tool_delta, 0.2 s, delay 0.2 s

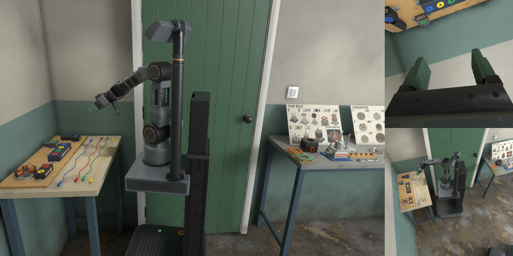R -546 363 1323, -75 63 -22, 16 -15 -97, 73. Base. Camera 631, 1 32 95, 100 -5 0

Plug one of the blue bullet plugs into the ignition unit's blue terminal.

R520557542474500479457 B500500500
